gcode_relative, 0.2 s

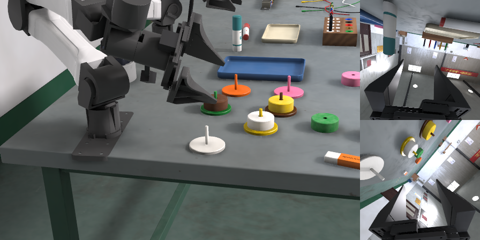R 276 -312 112, 94 12 -32, 12 77 63, 75. L 268 316 108, 96 -15 -22, 16 99 2, 75. Camera 377 -1216 443, -17 90 -41, 99 16 -5

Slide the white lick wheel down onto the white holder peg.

T1 G91 G1 X1.2 Y3.2 Z-5.8 A-0.7 B2.0 C0.9 S75.0
